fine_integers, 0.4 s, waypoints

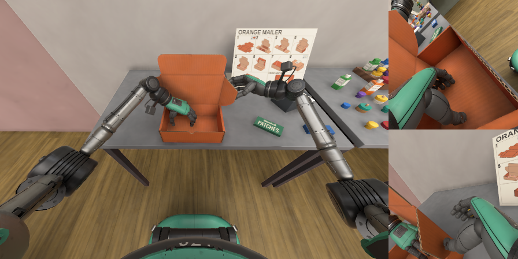R 603 -143 928, -7 89 -45, 99 13 9, 54, tips 12 14 124, 21 83 125, 4 83 125, -13 83 121, -28 86 109. L 538 54 797, 1 0 -100, 0 100 0, 69, tips 15 -4 125, 21 -88 125, 4 -88 125, -13 -88 122, -28 -90 109. Base. Head 0 43. Camera 148 -1 1255, 61 0 -79, 0 -100 0
60344,-14330,92765,-14021,-16817,-9604,5363,1204,1404,12386,2097,8260,12528,410,8275,12530,-1275,8322,12147,-2755,8567,10920,53845,5351,79705,34,31319,-52,6869,1540,-440,12470,2092,-8803,12485,428,-8814,12502,-1261,-8828,12159,-2750,-9050,10876,0,0,0,10,7507

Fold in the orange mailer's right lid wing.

60101,-8580,93335,-14131,-16477,-9336,4260,1504,1804,12486,2095,7538,12529,413,7555,12535,-1272,7600,12150,-2740,7793,10926,53864,5537,78648,93,31404,16,6569,1227,-670,12484,2094,-8783,12486,409,-8776,12606,-1257,-8846,12159,-2754,-9056,10910,5,-6,-2,11,7505
